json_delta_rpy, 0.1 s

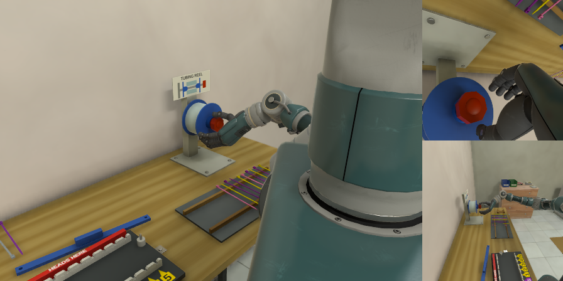R 344 -696 153, 89 -46 0, 27 51 -82, 57, tips 14 11 124, 21 82 126, 4 83 125, -13 82 122, -28 84 109. Base. Camera 94 192 511, 25 -88 -40, -96 -27 0

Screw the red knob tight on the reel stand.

{"arm": {"position": {"x": -4.7, "y": -8.0, "z": -1.0}, "grip": 0.58, "thumb": {"thumb_x": 0.4, "thumb_y": 1.0, "thumb_z": 0.0}}}
